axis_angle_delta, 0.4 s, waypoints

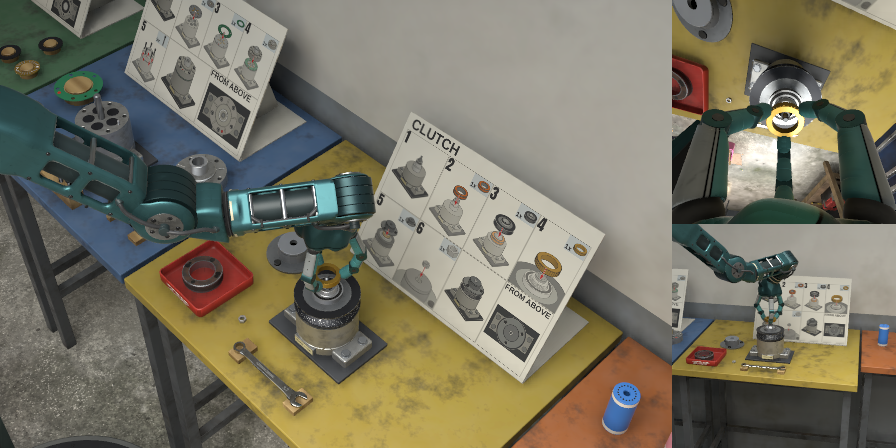R 569 47 989, 0 0 -100, 39 -92 0, 40, tips 0 -25 151, 25 14 152, -27 15 152. Camera 443 -976 2177, 10 69 -72, 99 -14 0

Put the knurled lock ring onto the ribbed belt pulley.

position: 0.0 0.0 -1.3; rotation: 0.00 0.00 1.00 16.2; gripper: 2.5; thumb: 0.0 1.4 -0.5; index: -1.8 -1.3 -0.9; middle: 2.0 -1.2 -0.9
